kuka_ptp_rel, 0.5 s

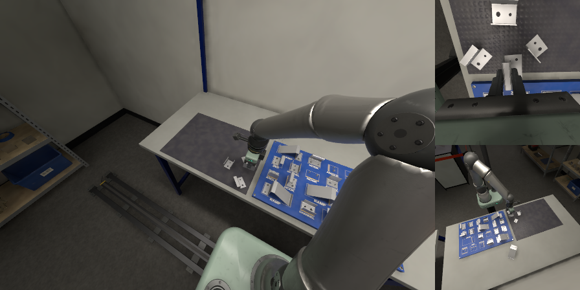R joints -5 21 31 121 -16 42 -46, 395 226 80, 0 0 -100, 100 5 0, 15. Torso joints 506. Base. Camera 0 187 660, 56 30 -77, 47 -88 0

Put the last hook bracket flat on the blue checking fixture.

PTP_REL {A1 16.98, A2 -4.04, A3 -2.47, A4 -1.82, A5 5.09, A6 4.74, A7 -21.90}
GRIP(7.4)
